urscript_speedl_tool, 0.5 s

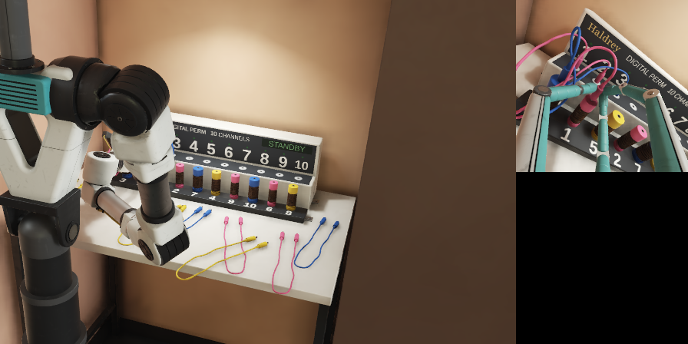R -309 737 1659, 25 22 94, 97 -9 -24, 5, tips 0 -15 197, 4 4 196, -3 4 197. Base. Camera 864, 3 43 90, 100 -8 0

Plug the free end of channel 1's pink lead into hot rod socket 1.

speedl(in_tool([-0.021, 0.003, 0.005, 0.00, 0.00, 0.00]), a=5)
rq_move(173)
set_thumb([0.000, 0.019, -0.013])
set_index([-0.022, -0.012, -0.020])
set_middle([0.021, -0.012, -0.020])
set_base([0.000, 0.000, 0.000])
